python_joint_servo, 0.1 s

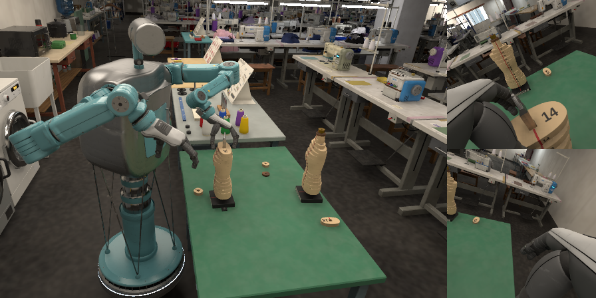R joints 141 94 -104 114 -81 77 -151, 418 -401 423, 0 31 -95, 100 0 0, 96, tips 15 -11 123, 21 103 125, 4 104 125. L joints 104 16 -100 124 54 -97 144, 436 13 272, 15 -27 -95, -88 -48 0, 73, tips 15 -4 124, 21 -91 126, 4 -92 125. Torso joints 297. Base. Camera 766 -1124 866, -25 85 -46, 95 30 4
right.servo_j([2.454, 1.649, -1.823, 1.996, -1.409, 1.336, -2.640])
right.gripper.move(0.096)
right.move_thumb(0.015, -0.011, 0.123)
right.move_index(0.021, 0.103, 0.125)
right.move_middle(0.004, 0.104, 0.125)
left.servo_j([1.817, 0.283, -1.751, 2.172, 0.937, -1.692, 2.506])
left.gripper.move(0.073)
left.move_thumb(0.015, -0.004, 0.124)
left.move_index(0.021, -0.091, 0.126)
left.move_middle(0.004, -0.092, 0.125)
torso.move(0.297)
base.move(0.000, 0.000, 0.000)

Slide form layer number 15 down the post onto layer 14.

right.servo_j([2.454, 1.649, -1.822, 1.997, -1.409, 1.336, -2.639])
right.move_thumb(0.015, -0.012, 0.124)
right.move_index(0.021, 0.105, 0.125)
right.move_middle(0.004, 0.105, 0.125)
left.servo_j([1.854, 0.340, -1.707, 2.245, 0.992, -1.728, 2.506])
left.gripper.move(0.071)
left.move_thumb(0.016, -0.003, 0.124)
left.move_index(0.021, -0.090, 0.126)
left.move_middle(0.004, -0.090, 0.125)
